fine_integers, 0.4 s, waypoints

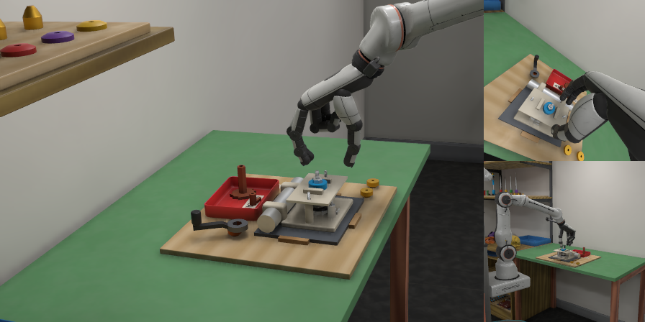R 577 -30 141, -1 2 -100, 99 14 -1, 67, tips 21 21 177, 34 109 178, 9 110 178, -14 57 94, -31 55 85. Base. Camera -66 1254 659, 52 -78 -34, -84 -53 -6
57726,-2971,14136,-20467,-23578,-52,6727,2139,2097,17677,3367,10944,17795,893,10964,17782,-1408,5713,9417,-3056,5503,8488,0,0,0

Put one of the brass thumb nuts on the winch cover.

55442,-10972,12141,-21368,-22880,-5,3789,2147,3733,17681,3370,9596,17797,893,9641,17788,-1414,5717,9410,-3024,5498,8502,14,-4,2
